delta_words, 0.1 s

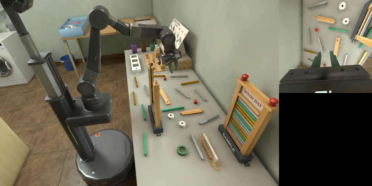R 171 539 893, 22 97 10, -89 24 -39, 28. Base. Camera 814, -6 62 78, 100 9 0

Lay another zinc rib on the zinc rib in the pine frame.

R right 33 down 52 away 20 ccw 3 tipright 1 B500500500
